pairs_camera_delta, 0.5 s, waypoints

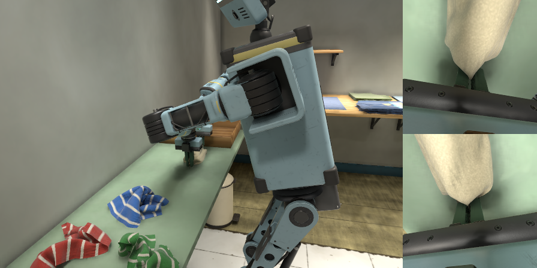R -3 73 1446, 1 96 27, -96 -6 28, 5. L -51 131 1277, 4 93 37, 96 7 -29, 6. Base. Camera 548, -3 -95 -32

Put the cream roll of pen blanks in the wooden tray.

R: position x=+0 y=-17 z=-6 rotation rx=+0.1 ry=+0.1 rz=+0.0 grip=-5 | L: position x=-2 y=-18 z=-5 rotation rx=-0.1 ry=-0.1 rz=+0.1 grip=-1 | base forward=+0 left=+0 turn_left=+0.0
